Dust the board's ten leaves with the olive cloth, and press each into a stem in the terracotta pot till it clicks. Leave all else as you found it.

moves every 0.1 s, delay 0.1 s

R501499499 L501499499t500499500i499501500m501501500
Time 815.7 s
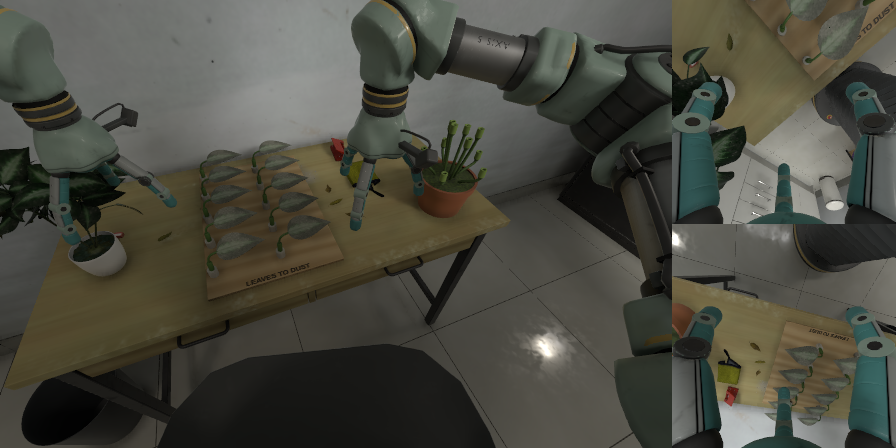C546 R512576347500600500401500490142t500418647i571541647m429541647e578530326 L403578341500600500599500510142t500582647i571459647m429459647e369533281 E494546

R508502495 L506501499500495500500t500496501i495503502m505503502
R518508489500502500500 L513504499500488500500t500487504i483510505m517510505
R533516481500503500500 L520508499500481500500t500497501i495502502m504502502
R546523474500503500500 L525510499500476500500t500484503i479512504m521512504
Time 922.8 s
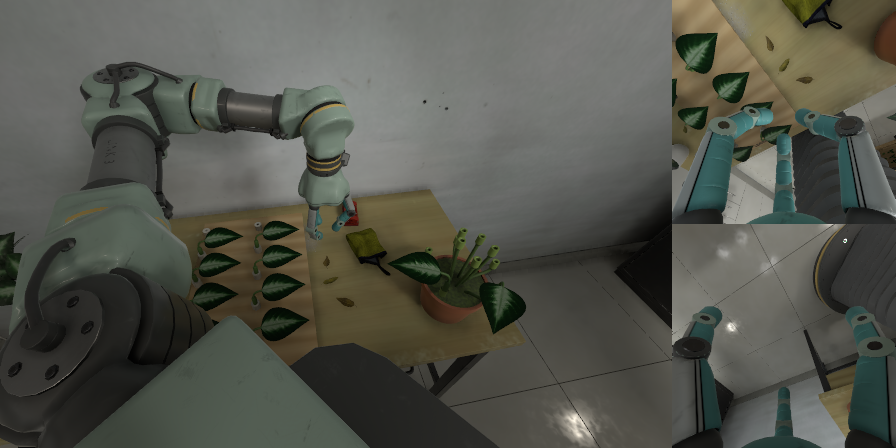C546 R616621207500600500435500576142t500418647i571541647m429541647e608549138 L486607355497600499599503511030t500523646i520488646m480488647e418542351 E540546

L429520520501479501500t500501500i500501500m501501500
L429521519501480501500t500499500i501500500m499500500
L430521519501480501500i502499501
L430522519501479502500
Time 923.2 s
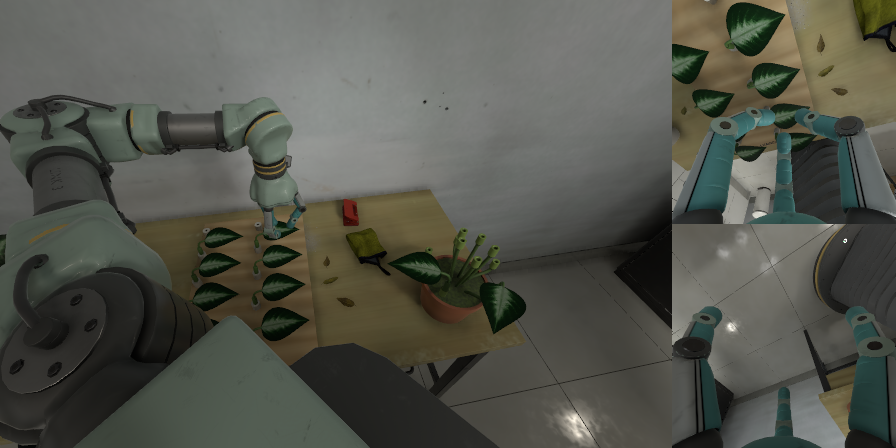C546 R616621207500600500435500576142t500418647i571541647m429541647e608549138 L460614363497600499593504537028t500523646i519490646m482490646e397548338 E540546

L430522519501478502500m501500500
L430524519502477501500m500499500e476510469
L431524519502476501500e479510472
L432525518502474501500e485510478
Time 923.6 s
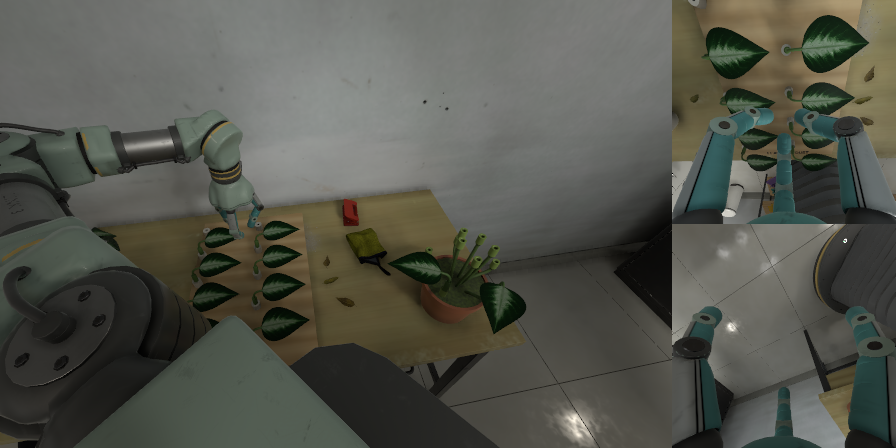C546 R616621207500600500435500576142t500418647i571541647m429541647e608549138 L435623370496600499579504561029t500523646i520489647m481489646e385552325 E540546

L434525518502473501500e490507485
L440525516502472501500e494506490
L447524514502474502500t500499500i499500500m501501500
L457521511502478501500m500501500
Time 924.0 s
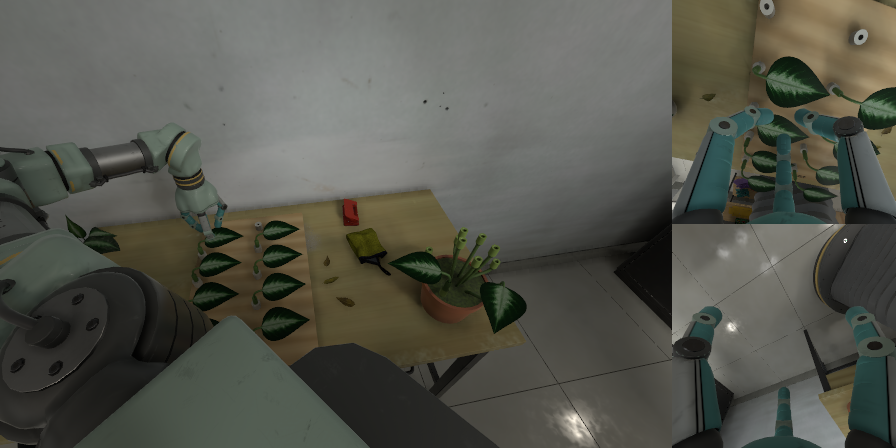C546 R616621207500600500435500576142t500418647i571541647m429541647e609549138 L408634377495600499551504586029t500522646i520489647m481488646e380555318 E540546

L467518509501484501500
L478514506
L487510504501497501500
L493506501
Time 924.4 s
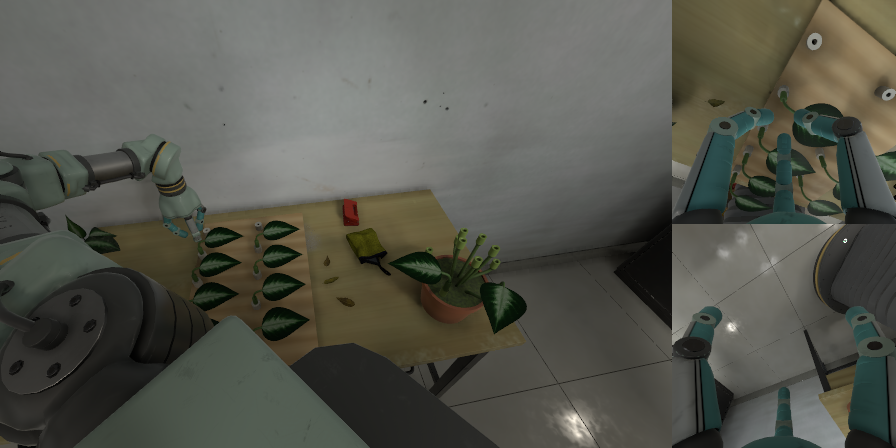C546 R616621207500600500435500576142t500418647i571541647m429541647e609549138 L397640380494600498534503594028t500522646i519489647m481489646e381556319 E540546

L497503500
L499501499
hold
hold
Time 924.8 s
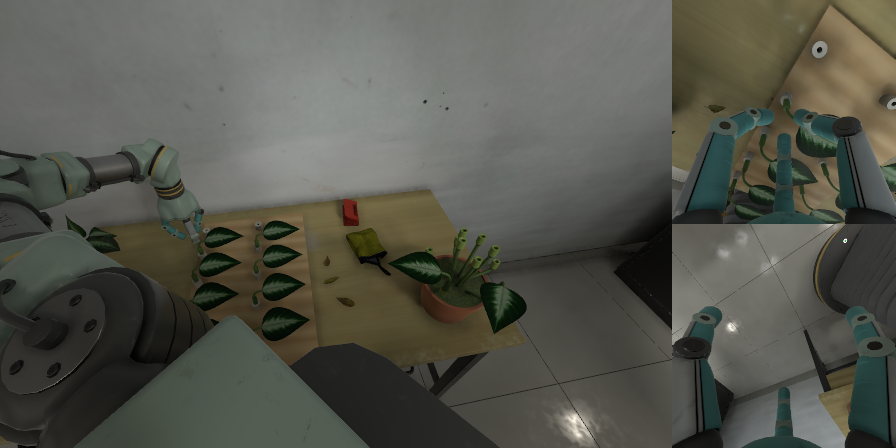C546 R616621207500600500435500576142t500418647i571541647m429541647e608549138 L395643381494600499534503594028t500522646i519489647m481489646e381556319 E540546

hold
hold
hold
L501498498
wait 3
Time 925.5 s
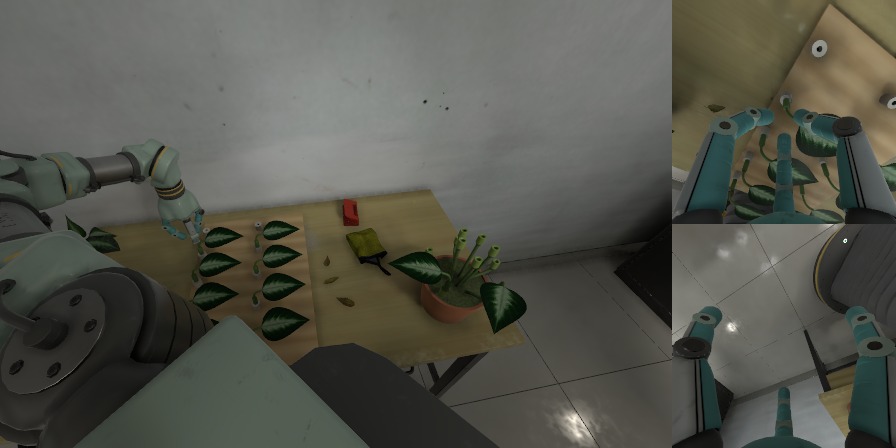C546 R616621207500600500435500576142t500418647i571541647m429541647e608549138 L396642381494600499534503594028t500522646i519489646m481489646e381556319 E540546

L500510499
L500522499500501500500
L500530499
L499529499t500496500i497502500m503502500e512496518
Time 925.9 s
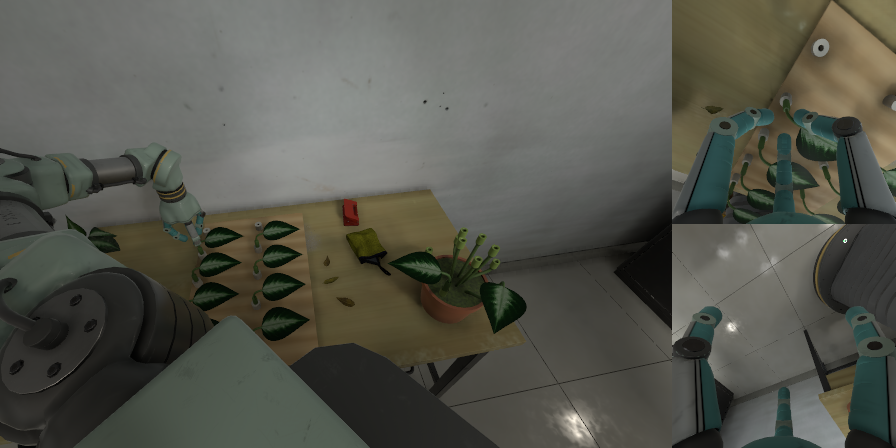C546 R616621207500600500435500576142t500418647i571541647m429541647e609549138 L396646381494600499534503594028t500522646i519489646m481489646e382556321 E540546

L500525499i496503500m504502500e513495518
L500521499t500495500m504502500e513496517
L501513499t500495500i496503500m504502500
Lt500496500i496502500m504502500
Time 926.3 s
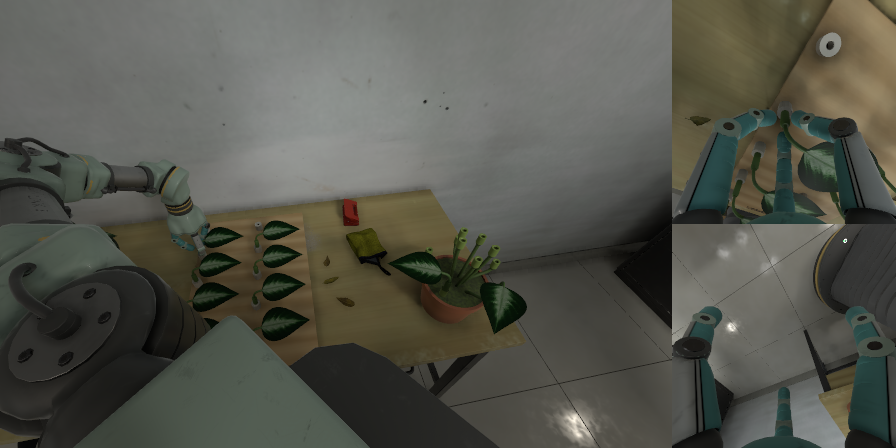C546 R616621207500600500435500576142t500418647i571541647m429541647e608549138 L396657381494600499535503594019t500517646i515491647m484491647e388554328 E540546

Lt500495500i496502500m504502500
Lt500495500i495502500m504502500
Lt500495500i495502500m504502500
Lt500499500i499501500m501500500
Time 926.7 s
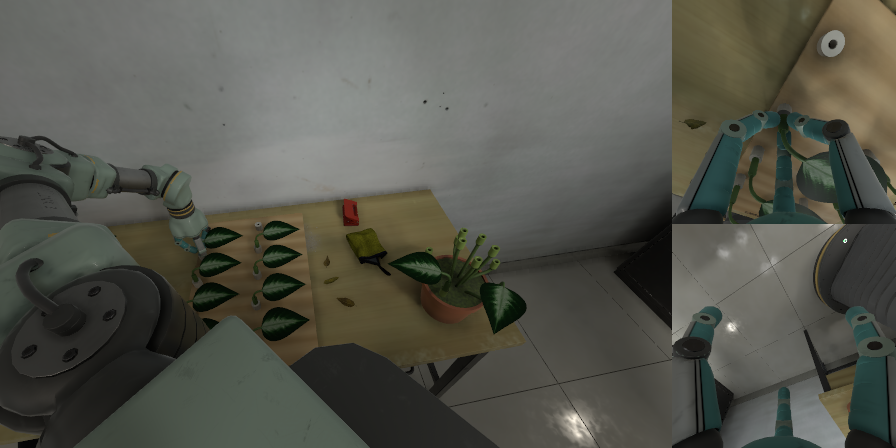C546 R616621207500600500435500576142t500418647i571541647m429541647e608549138 L396658381494600499535503594010t500512647i512493647m488493647e388554328 E540546

Lt500495497i492505495m508504495
Lt500489493i485509490m515509490
Lt500485491i481511486m519511487
Li482510488
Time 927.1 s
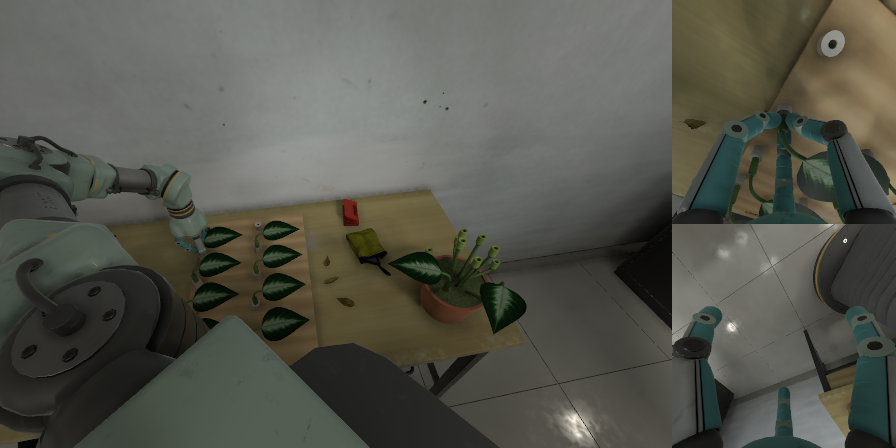C546 R616621207500600500435500576142t500418647i571541647m429541647e608549138 L396658381494600499535503594007t500511646i510494647m489494646e388554328 E540546

hold
L500497499
L501488499m518509489
L502477498
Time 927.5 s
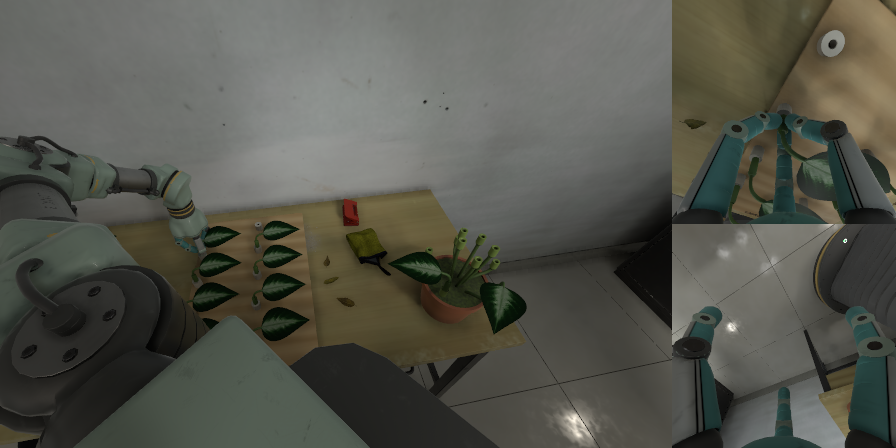C546 R616621207500600500435500576142t500418647i571541647m429541647e608549138 L396658381494600499535503594006t500510646i510494646m490494646e387554328 E540546

L509469497500502500500e488495487
L520465495500504500500
L538462493499509499500
L553461491499513499500
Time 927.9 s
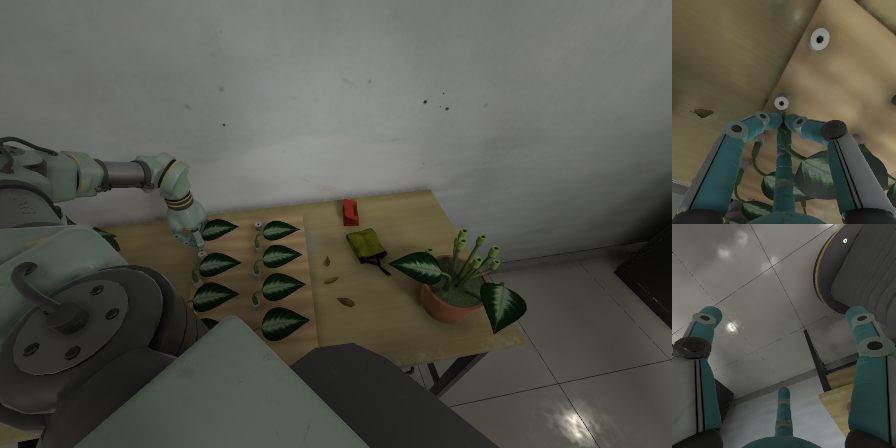C546 R616621207500600500435500576142t500418647i571541647m429541647e609549138 L399649380494600499537503593006t500510646i510494646m490494646e384553323 E540546

L563460489499515499500
L566462488499514500500
L567463488499512500500
L568465488499511500500
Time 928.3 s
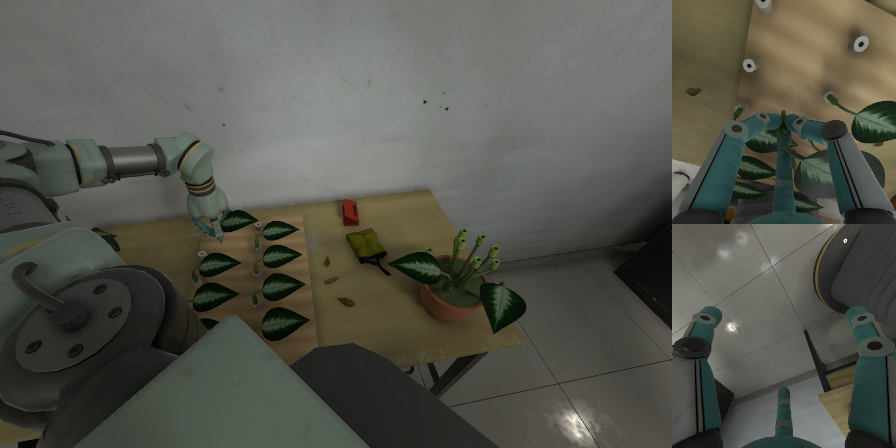C546 R616621207500600500435500576142t500418647i571541647m429541647e608549138 L423633376494600499553504585005t500510645i510494646m490495646e386551326 E540546

L568466487499510499500
L569467487499510499500t500492496i488508493m511506494
L569468487499510499500
L570468488499510499500
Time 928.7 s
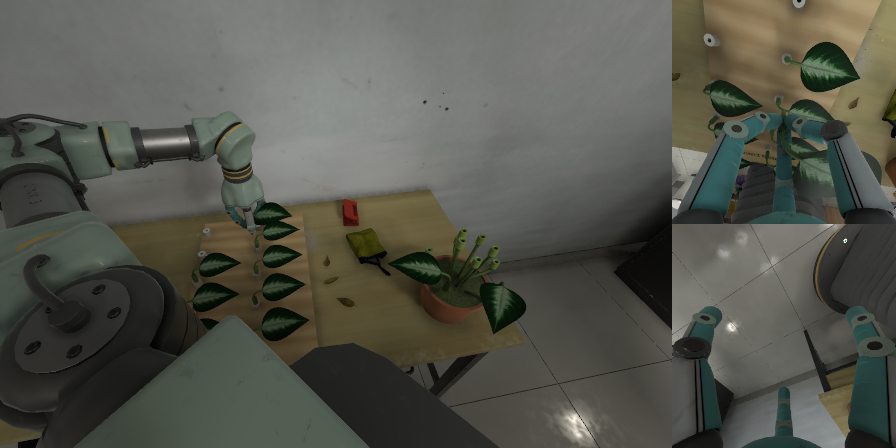C546 R616621207500600500435500576142t500418647i571541647m429541647e608549138 L445623373494600499563504578005t500510646i510494646m490495646e392551333 E540546

L570469488499509499500
L570470487499509500500e552489535
L570472487499509500500e557487534
L571473487500509499500e559484530
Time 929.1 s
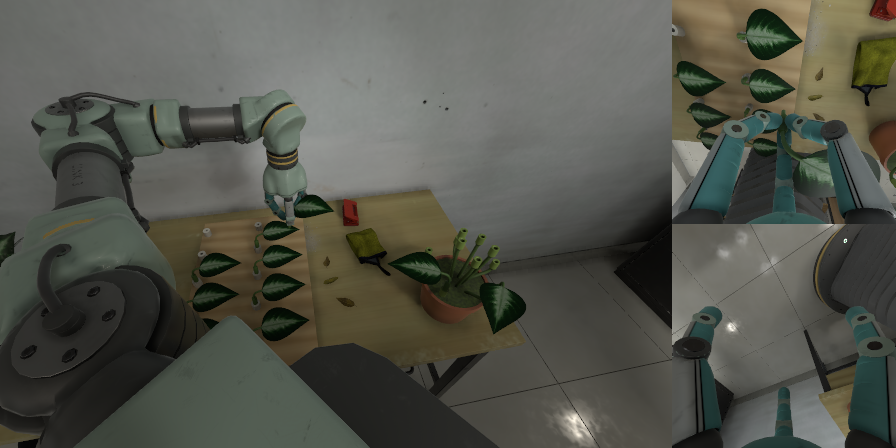C546 R616621207500600500435500576142t500418647i571541647m429541647e608549138 L474611368495600499573505568006t500510646i510494646m490495646e413547349 E540546

Re501499501 L571474487500509499500
L571475487500509499500
L572475487499509499500
L572478487499509499500
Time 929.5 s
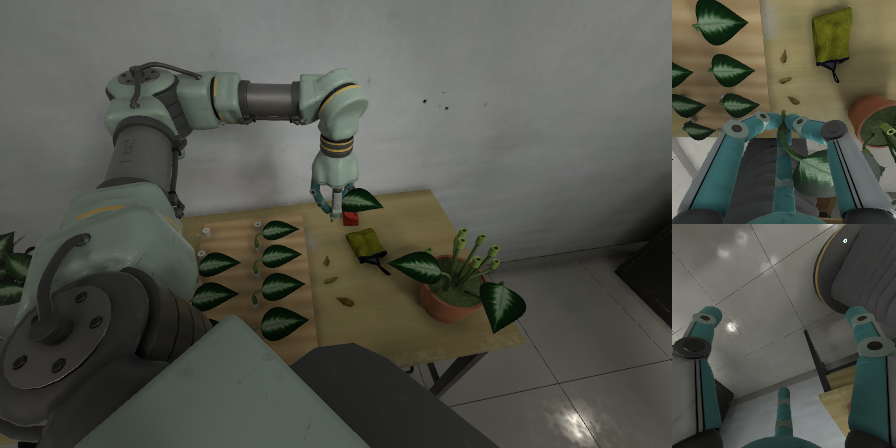C546 R616621207500600500435500576142t500418647i571541647m429541647e608549138 L501602364495600499580504560006t500510646i510494646m490495646e436541358 E540546

L572480487499509499500
L573481487500510499500
L573483487500510499500
L573486487500511499500
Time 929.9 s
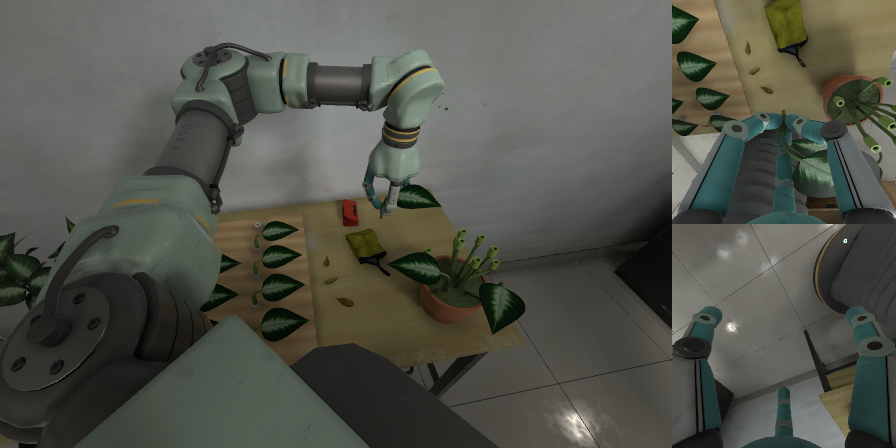C546 R616622207500600500435500576142t500418647i571541647m429541647e608549138 L528595359495600499587505549006t500510646i510494646m490495646e463536360 E540546

L573490487500511499500t500490495i487509492m512507493
L573494487500511499500t500489494i486510490m514508491
L573500487500512499500t500487493i484511489m516509490
L571506487500513499500i483511488m517509489
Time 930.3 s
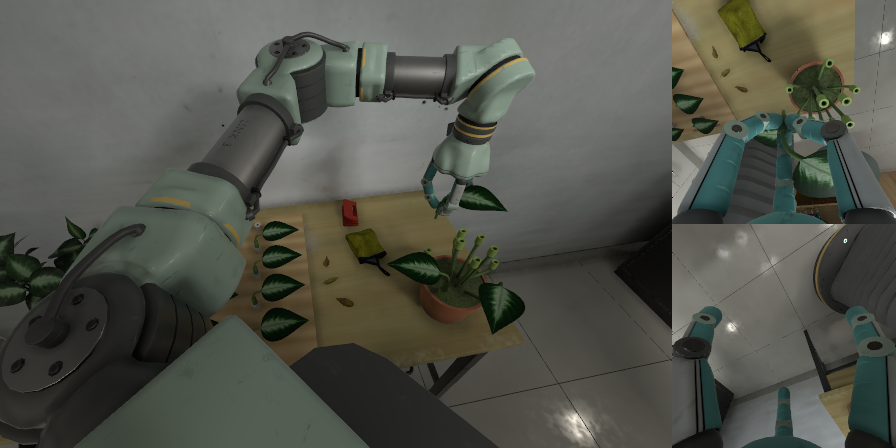C546 R615622207500600500435500576142t500418647i571541647m429541647e607549138 L555592355495600499593505537005t500510646i510495646m490495646e490533353 E540546

L564514489500513499500
L556521490500512499500
L545530493500510499500
L536537494500508499500
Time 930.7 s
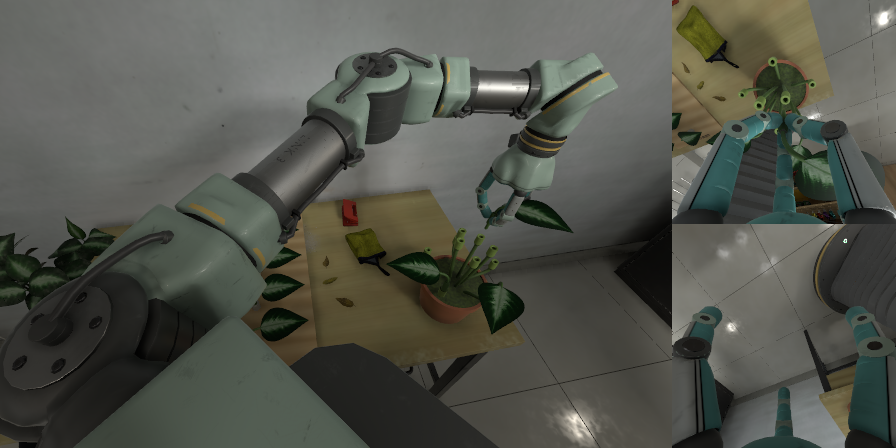C546 R615622207500600500435500576142t500418647i571541647m429541647e607549138 L578597351495600499598505522006t500510646i510495646m490495646e513538341 E540546

L523540497500505499500
L514539498
L505529499
L501519499
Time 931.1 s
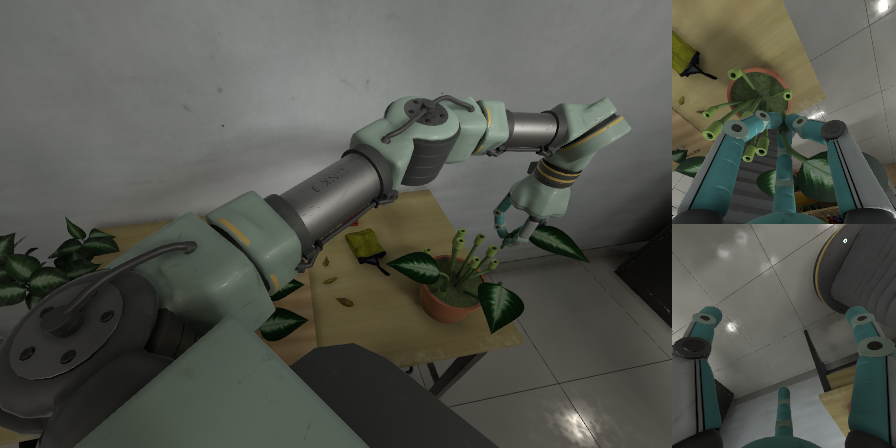C546 R615622207500600500435500576142t500418647i571541647m429541647e607549138 L587610350495600499599505516006t500510646i510495646m490495646e521546335 E540546

L499510500
L499505499
hold
L498500499
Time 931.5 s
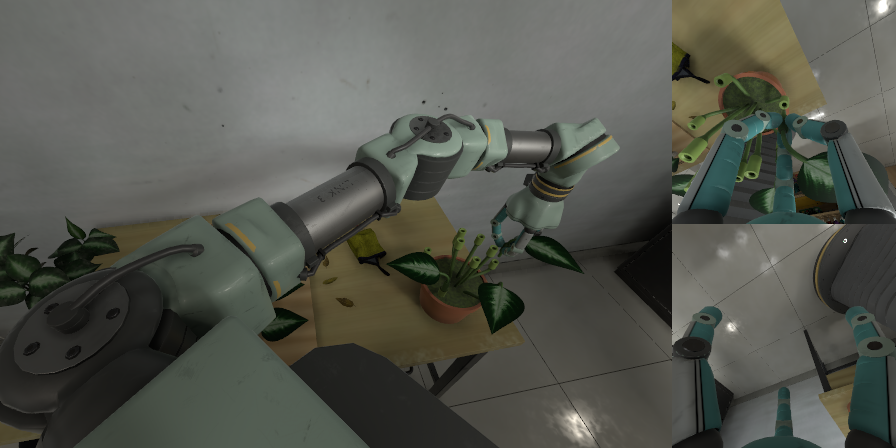C546 R615622207500600500435500576142t500418647i571541647m429541647e607549138 L588616350496600499599504516006t500510646i510495646m490495646e522550333 E540546

hold
hold
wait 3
L497498499
L496498499
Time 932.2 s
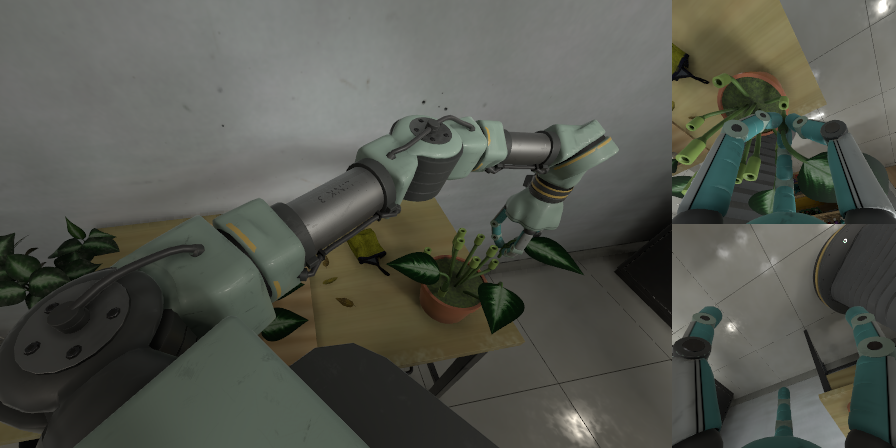C546 R615622207500600500435500576142t500418647i571541647m429541647e607549138 L588617350496600499599504516006t500510646i510495646m490495646e522550333 E540546

Lt500486492i482510488m517508490
L496499500
hold
hold
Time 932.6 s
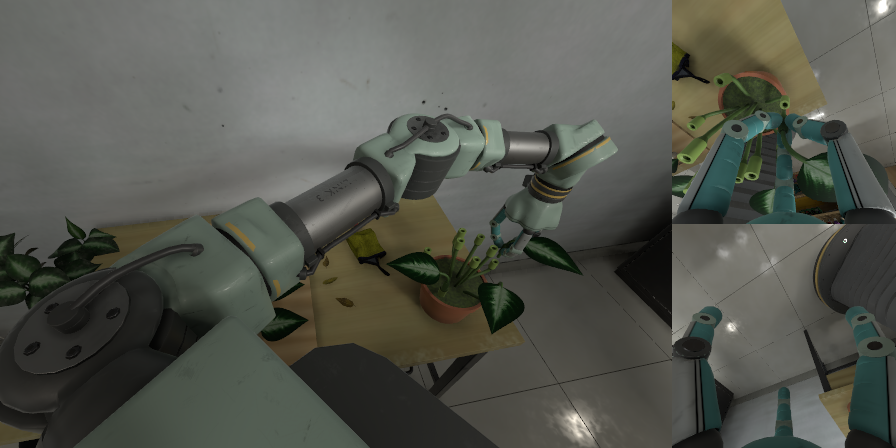C546 R615622207500600500435500576142t500418647i571541647m429541647e607549138 L588617350496600499599504516006t500510646i510495646m490495646e521550334 E540546

hold
L498503499500500498500
L498508500
L497511500
L498510500
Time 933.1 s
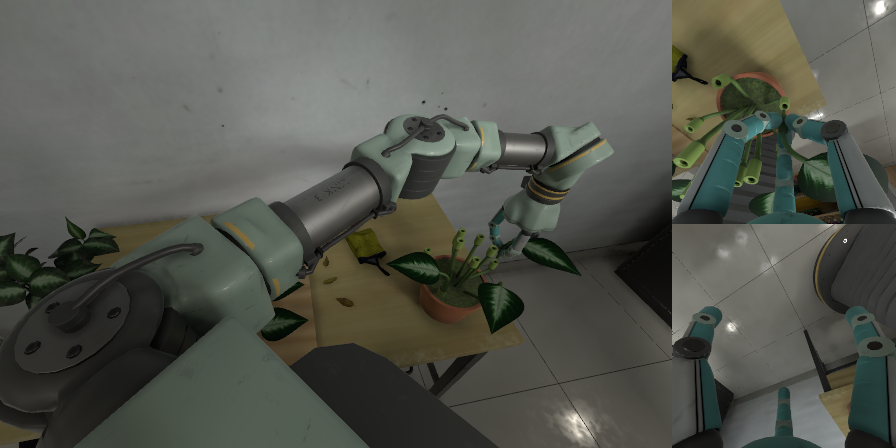C546 R615622207500600500435500576142t500418647i571541647m429541647e607549138 L588618350497600499599503516006t500510646i510495646m490495646e520551335 E540546

L498511499
L498512499
L498513499
L498511500
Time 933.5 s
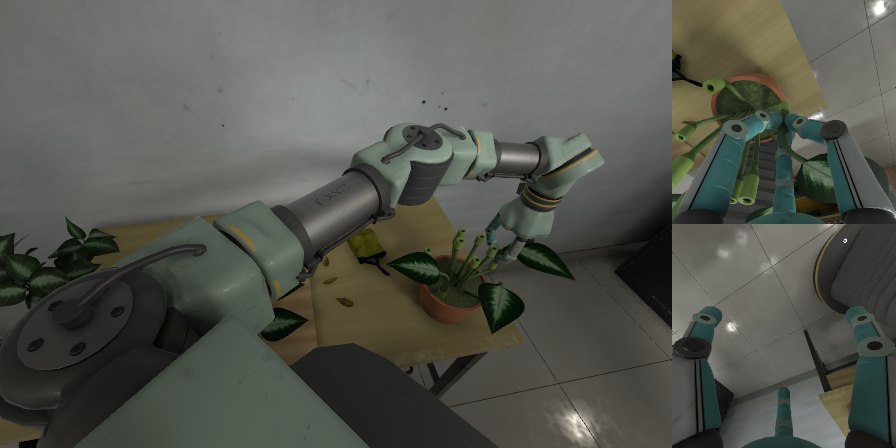C546 R615622207500600500435500576142t500418647i571541647m429541647e607549138 L588623350497600499599503516006t500510646i510495646m490495646e521555335 E540546

L498510499
L497510499
hold
L497509499500500500500
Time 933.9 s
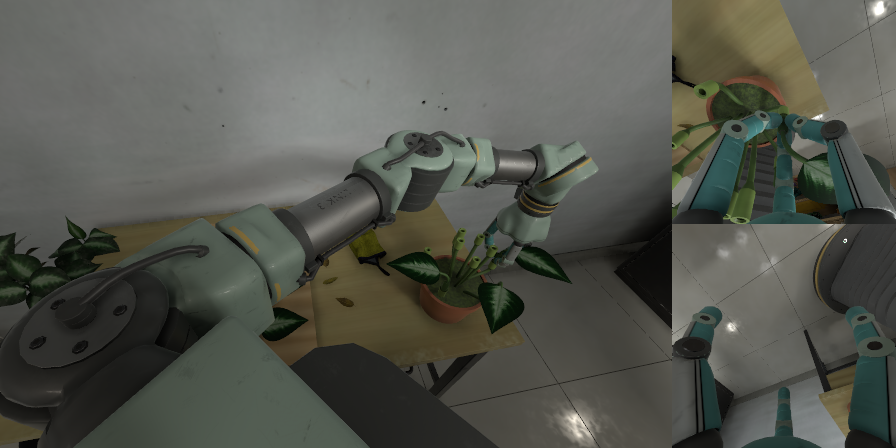C546 R615622207500600500435500576142t500418647i571541647m429541647e607549138 L588626350498600499599502516006t500510646i510495646m490495646e521556334 E540546

hold
Lt500487493m517509489
hold
L496507500
L496502499e500506500
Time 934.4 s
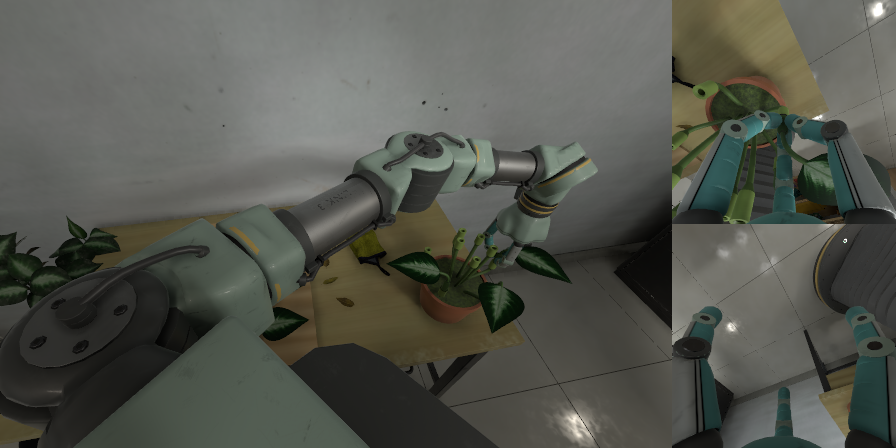C546 R615622207500600500435500576142t500418647i571541647m429541647e608549139 L589626351498600500599502516006t500510645i510495645m490495645e522556335 E540546

L497496499
L497496499
L497496499
hold
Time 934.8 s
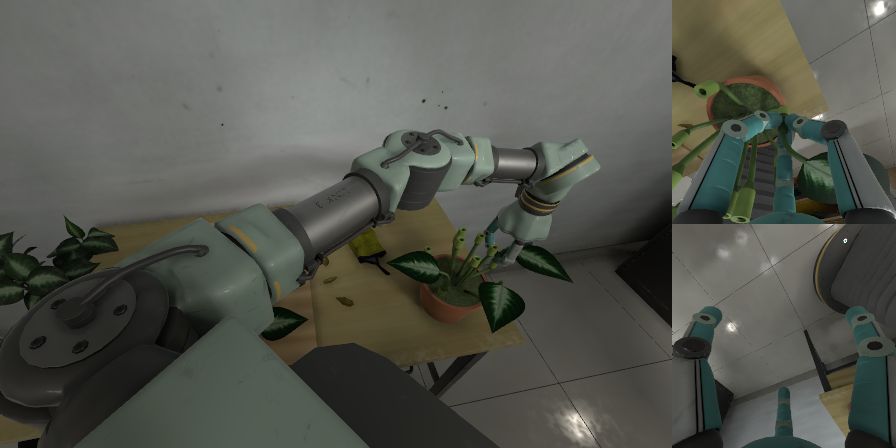C546 R615621207500600500435500576142t500418647i571541647m429541647e607549138 L588624350498600499599502516006t500510646i510495646m490495645e520555335 E540546

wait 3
L497498499t500493496i490505495m509505495
L497499500t500501500i499500500m501500500
L496499501t500501500i501499500m499499500
L495499502t500502500i502499500m498498500
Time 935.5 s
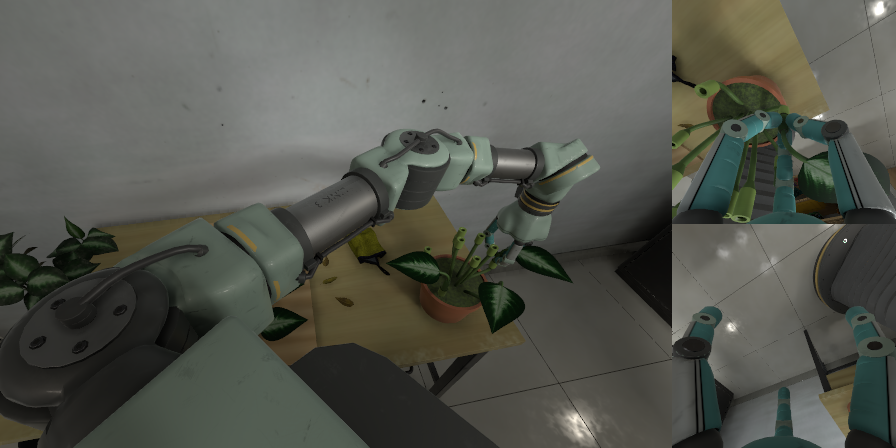C546 R615621207500600500435500576142t500418647i571541647m429541647e607549138 L588624350498600499599502516008t500512646i511495646m489495646e520555335 E540546

L494499504t500503499i503498499m497498499
L494499504t500508500i507496500m493495500
L495499503t500511500i508495501m492495501
Lt500509500m494496501
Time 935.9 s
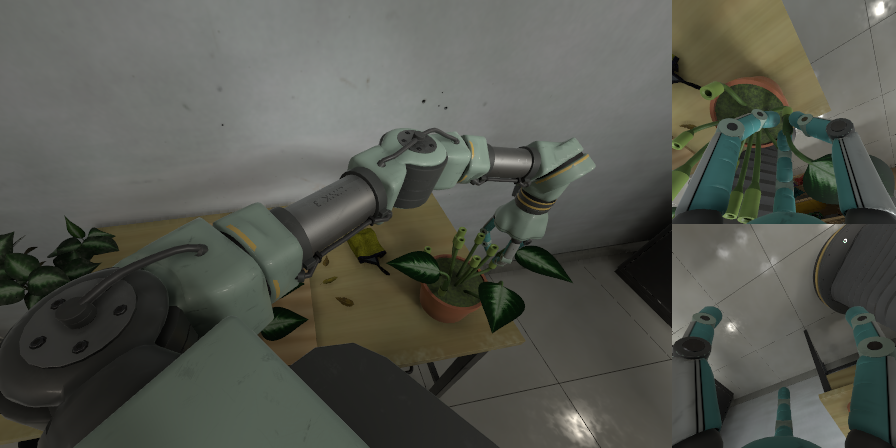C546 R615621207500600500435500576142t500418647i571541647m429541647e607549138 L587625351498600499599502516017t500517646i514493646m485492645e519556336 E540546

Lt500503500i504497500
Li502498500
hold
L498496499
L498483499
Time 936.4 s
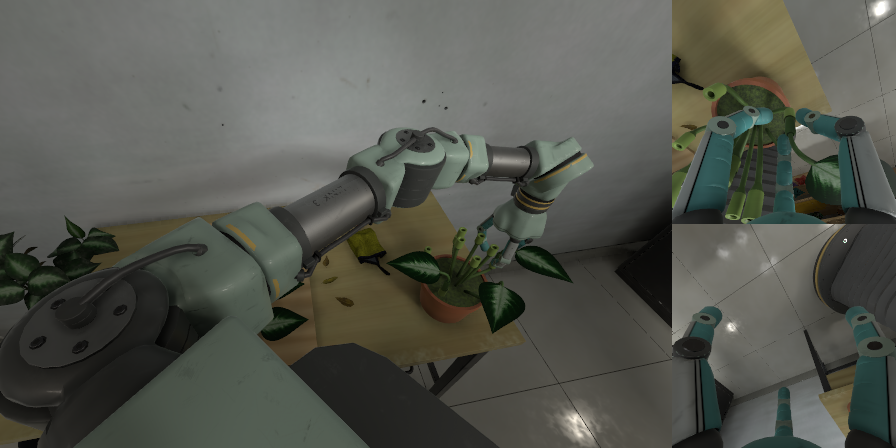C546 R615621207500600500435500576142t500418647i571541647m429541647e607549138 L586625351498600499599502516032t500524646i521488646m479489646e519556336 E540546

L498467500
L496451500
L491443501500498500500
L473445505500492500500
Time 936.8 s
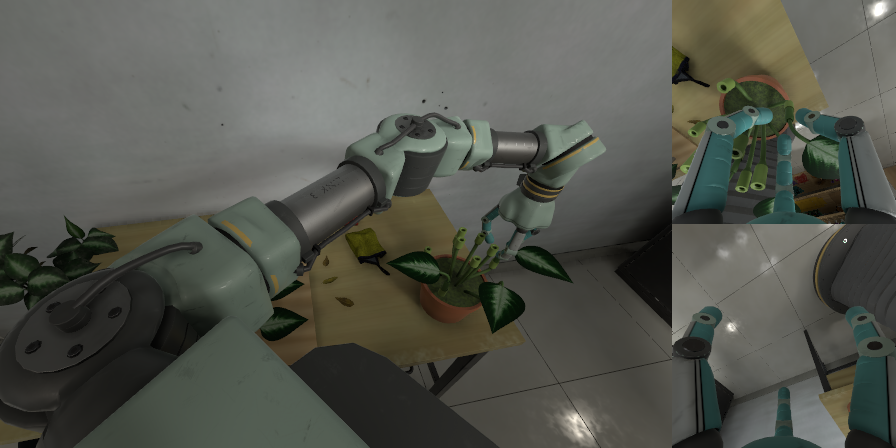C546 R615621207500600500435500576142t500418647i571541647m429541647e607549138 L586615351498600499599502516032t500524646i521488646m479489646e518549337 E540546

L453453510500486500500i499500500m501500500
L434470515500482501500
L425485518500482501500
L421498519500483501500
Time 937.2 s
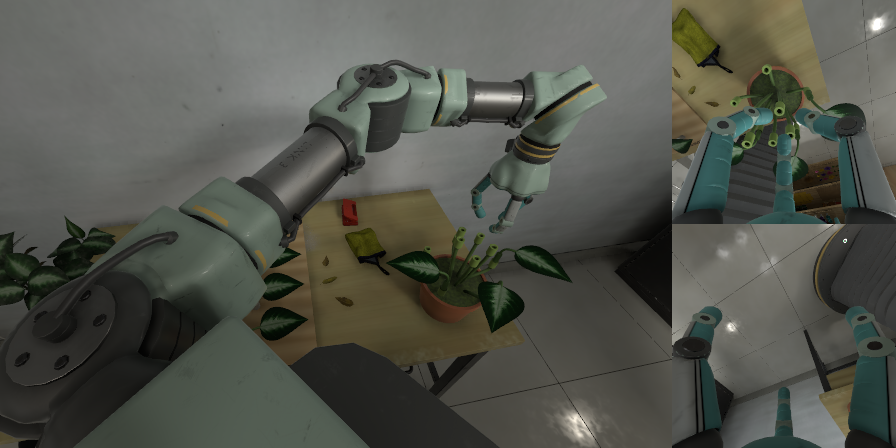C546 R615621207500600500435499576142t500418647i571541647m429541647e607549138 L573598355498600500596502529031t500524646i520488646m480489646e503538348 E540546

L422505519500484501500e428507527
Re502497502 L422510518500485501500t500499500e429512521
L423513517499486501500
L423515517500487501500
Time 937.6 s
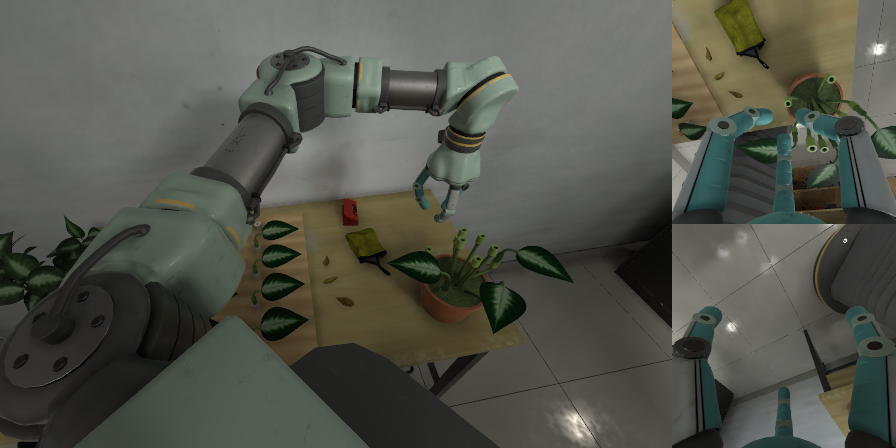C546 R615621207500600500435500576142t500418647i571541647m429541647e607548138 L541599362497600500586502551030t500523646i520488646m480489646e469540360 E540546

L423518518500488501500
L424520518500488502500
L425521518500488501500
L426522518500488501500
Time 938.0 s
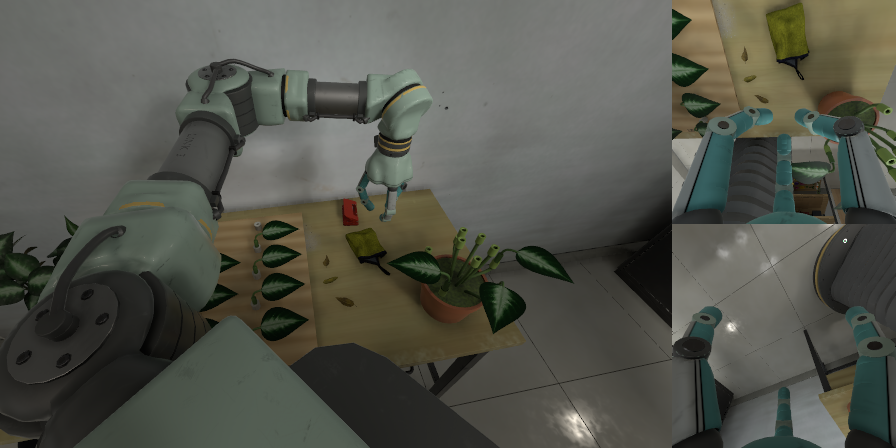C546 R616621207500600500435500576142t500418647i571541647m429541647e608548138 L517605368497600499578503562030t500523646i520488646m480489646e449543360 E540546

L426523518500488501500
L426524517500488501500
L426526517501488501500
L427527517501488501500
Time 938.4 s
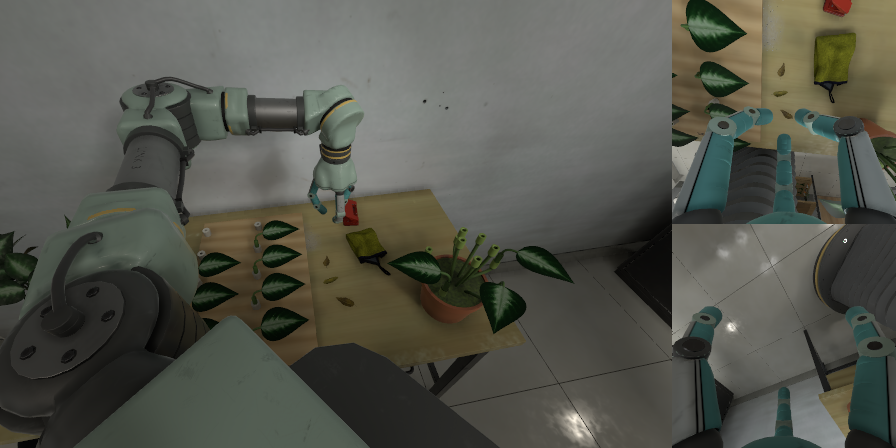C546 R616621207500600500435500576142t500418647i571541647m429541647e608548138 L487615375496600499566504575030t500523646i520488646m480489646e420549353 E540546

L428528517501487501500
L429529516501486501500t500496499i495503498m506503498
L431529516501486501500t500500501i500501500m501500500
L436529515501485501500t500495498i493504497m507504497
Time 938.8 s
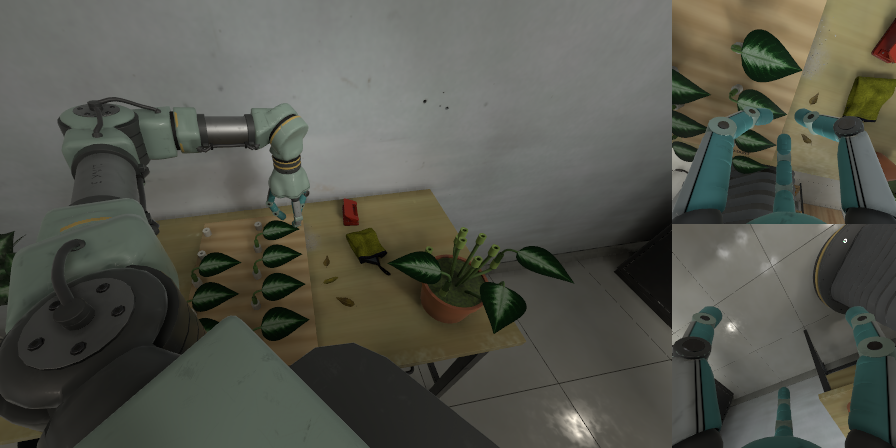C546 R616621207500600500435500576142t500418647i571541647m429541647e608548138 L464625381495600499555504584028t500522646i519489646m481489646e408552346 E540546

L442528514501486501500t500501500i502499501m498499501
L453525511501487501500t500501500i502499501
L463522508501490501500
L475517505501494500500
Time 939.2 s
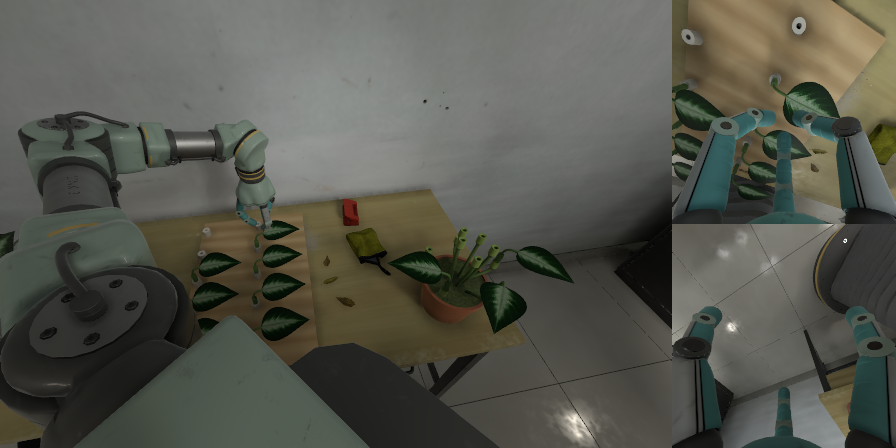C546 R616621207500600500435500576142t500418647i571541647m429541647e608548138 L443636386494600499539504592025t500521646i518490646m483490646e399553340 E540546

L484513503
L493508501
L497504500
hold
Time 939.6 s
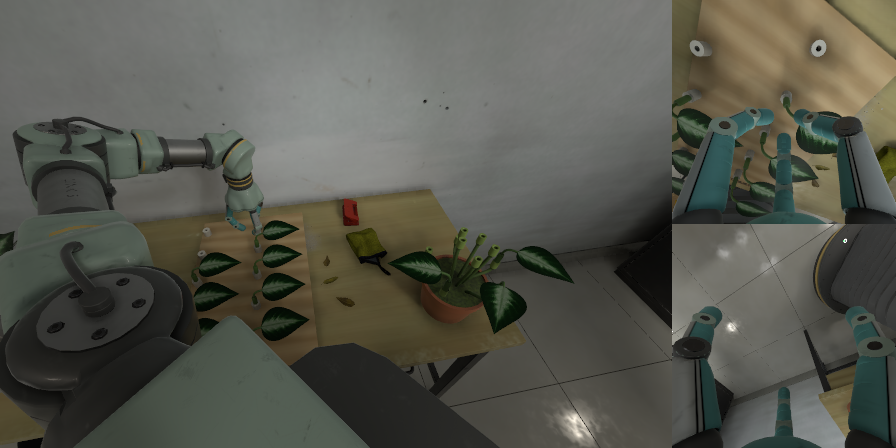C546 R616621207500600500435500576142t500418647i571541647m429541647e608548138 L435641388494600499534503594028t500522646i519489646m481489646e398554338 E540546

hold
L500499499
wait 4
L501499499
L502499499
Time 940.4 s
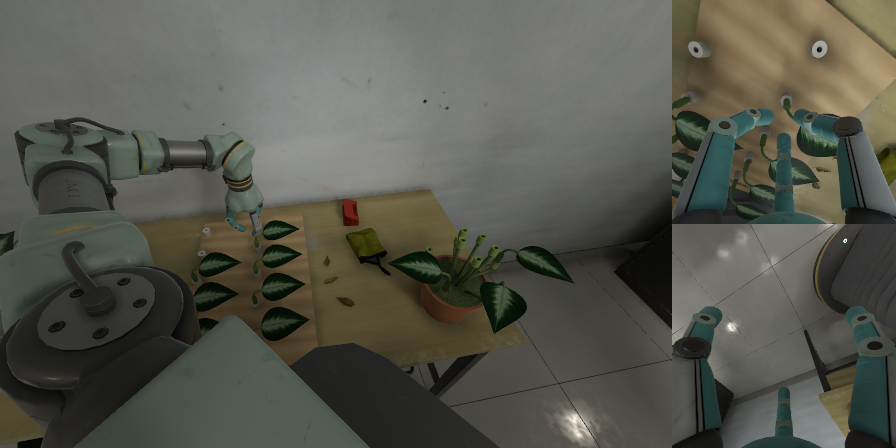C546 R616621207500600500435500576142t500418647i571541647m429541647e608548138 L435642388494600499534503594028t500522646i519489646m481489646e398554338 E540546

hold
hold
hold
L499510498
L499522498
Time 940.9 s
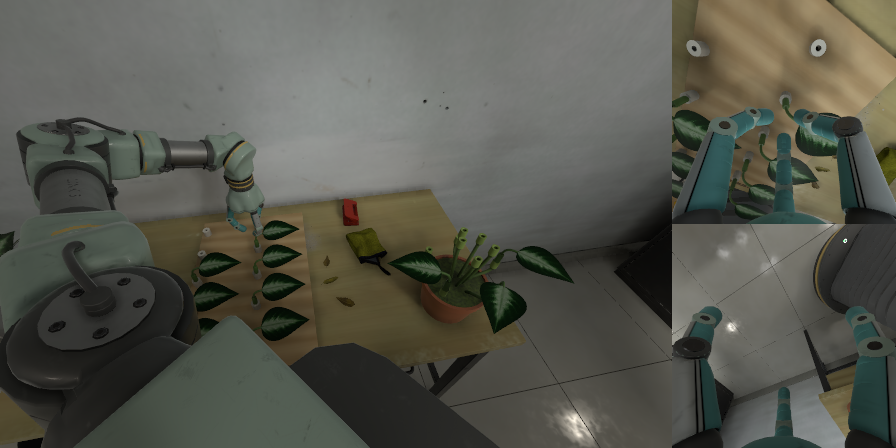C546 R616621207500600500435500576142t500418647i571541647m429541647e608548138 L436642388494600499534503594028t500522646i519489646m481489646e398554339 E540546

L499530498
L499529499t500497500i497501500m503502500
L500526499t500496500i496502500m504502500
L500521500t500496500m504502500
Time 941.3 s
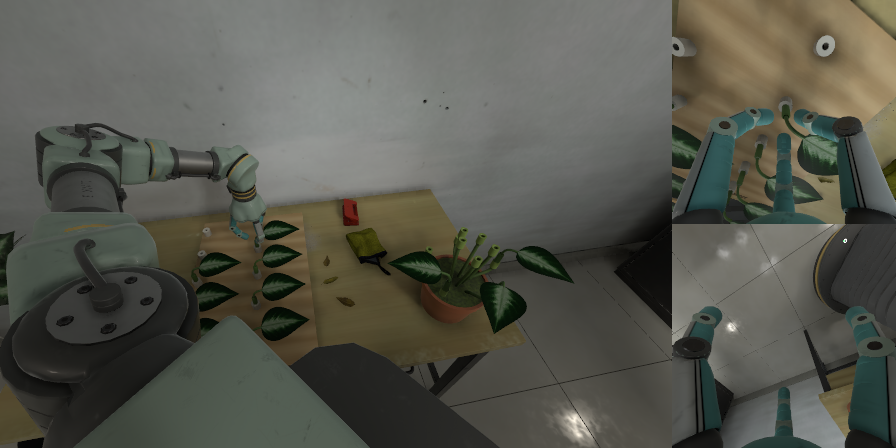C546 R616621207500600500435500576142t500418647i571541647m429541647e608548138 L436652387494600499534503594027t500521646i519489646m482489647e401557341 E540546

L501513500t500496500i496502500m504503500
Lt500496500i496502500m504503500
Lt500496500i496502500m504503500
L500498499t500496500i496502500m505502500
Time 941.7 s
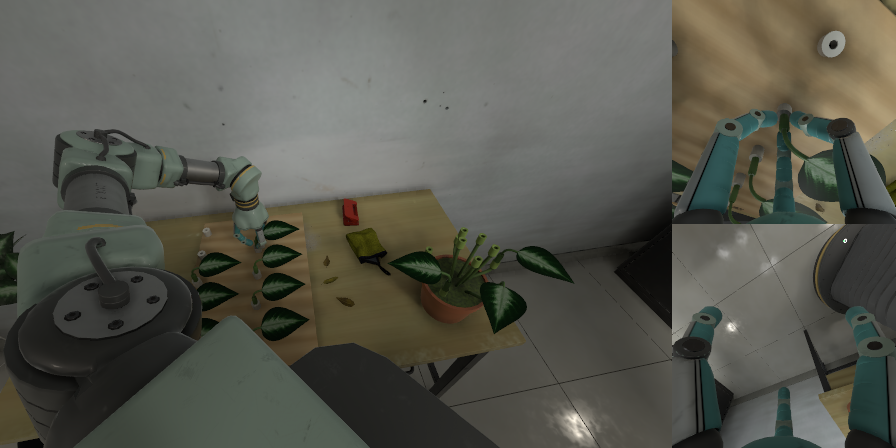C546 R616621207500600500435500576142t500418647i571541647m429541647e608548138 L436658388494600499534503594016t500516646i514492646m486492647e403560342 E540546

Lt500496500i496502500m505502500
Lt500498500i496503500m501500500
Lt500497499i496503498m505503497
Lt500492495i489507493m512507492
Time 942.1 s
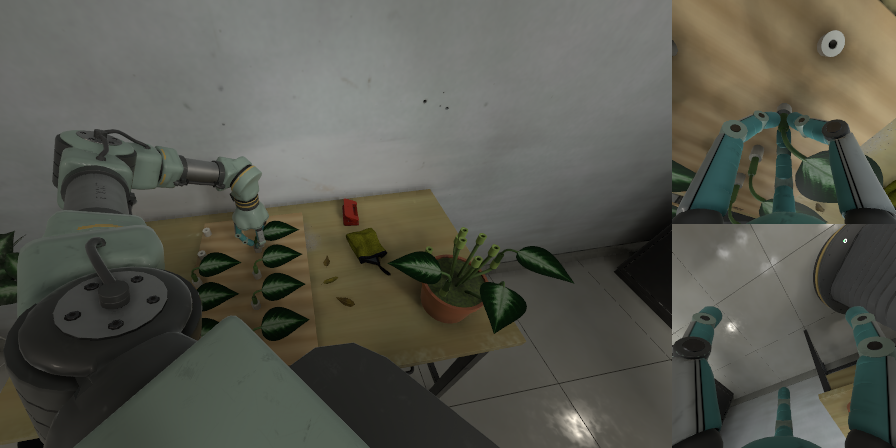C546 R616621207500600500435500576142t500418647i571541647m429541647e608548138 L436658388494600499534503594010t500513647i511493647m489494648e403559342 E540546

Lt500490494i487508491m515509490
Li487507492m513508492
hold
L500497499i488506493
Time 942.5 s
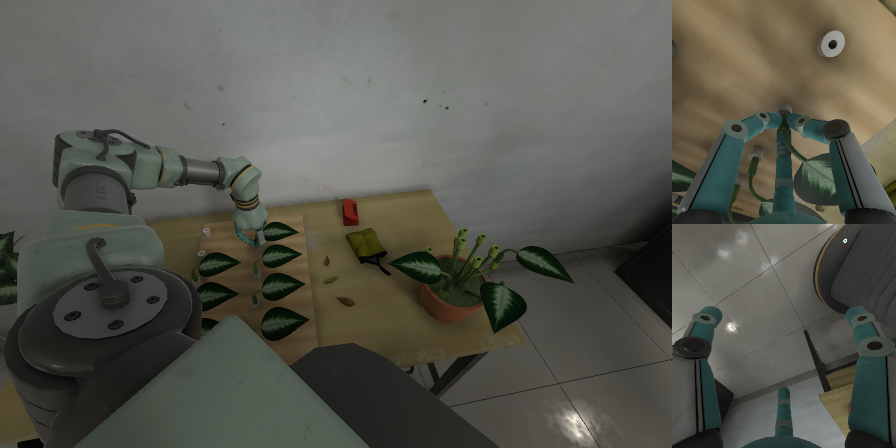C546 R616621207500600500435500576142t500418647i571541647m429541647e608548138 L436658388494600499534503594007t500512646i510495646m491494646e403559342 E540546

L500488499
L501478499500499500500
L508470498
L518468496500499500500
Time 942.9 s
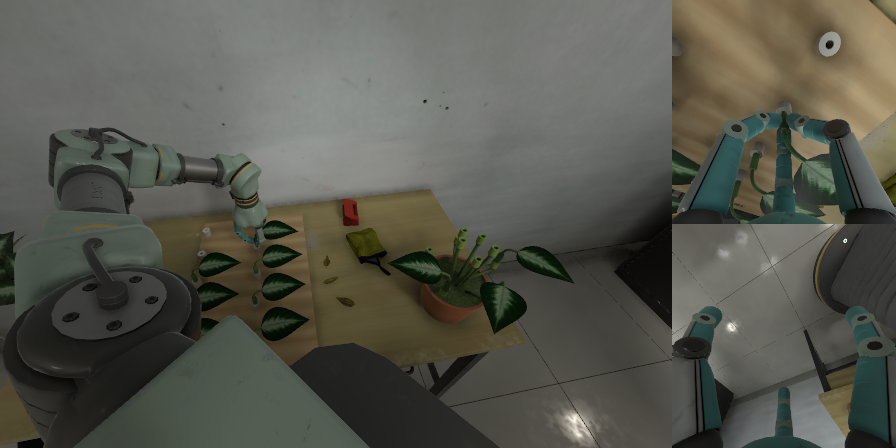C546 R616621207500600500435500576142t500418647i571541647m429541647e608548138 L436653388494600499534503594007t500512646i510495646m491495646e401557341 E540546

L537467493500498500500e508492507
L552467491500497499500e517494513
L564467489500496499500e525496518
L567469488500496499500e530497520
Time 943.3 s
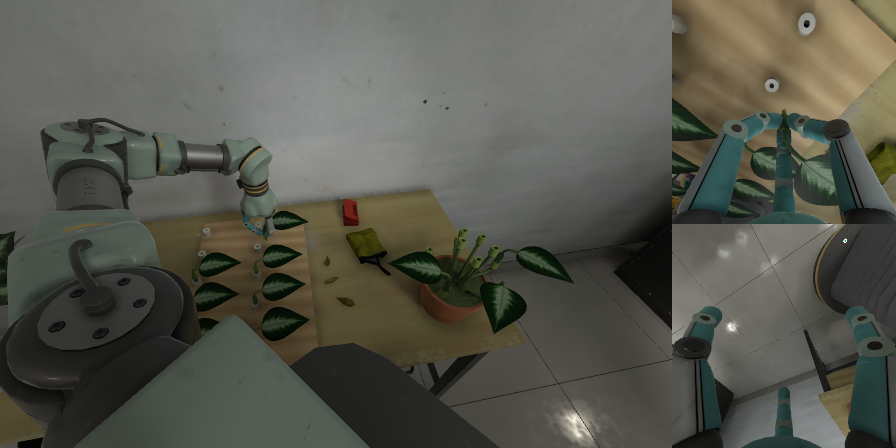C546 R616621207500600500435500576142t500418647i571541647m429541647e609548138 L451642386495600499531502595007t500512646i510495646m491495646e406555344 E540546

L569471488500497499500e536497522
L569472488501497499500e542497523
L569474488e547497523
L569475487500497499500i488505493m511508493e551495522
